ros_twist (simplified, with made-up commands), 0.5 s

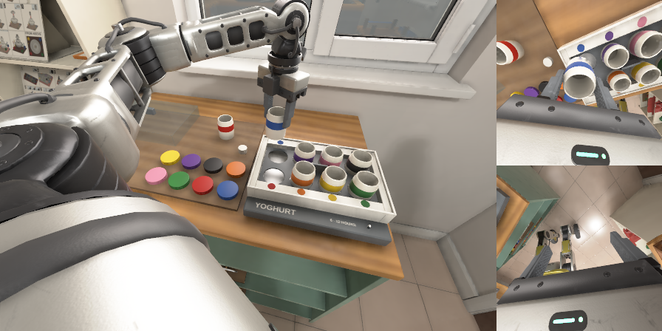R 310 -290 285, 0 0 -100, 0 -100 0, 110. L 463 326 170, 0 0 -100, -5 -100 0, 55. Base. Head 46 45. Camera 97 58 445, 49 50 -71, 72 -70 0

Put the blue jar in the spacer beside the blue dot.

right_twist: {linear: {x: 0.000, y: 0.000, z: 0.000}, angular: {x: 0.00, y: 0.00, z: 0.00}}
right_gripper: {position: 0.110}
left_twist: {linear: {x: -0.009, y: -0.040, z: -0.021}, angular: {x: 0.00, y: 0.00, z: 0.00}}
left_gripper: {position: 0.043}
cmd_vel: {linear: {x: 0.000, y: 0.000}, angular: {z: 0.000}}
head: {pan: 0.00, tilt: 0.00}
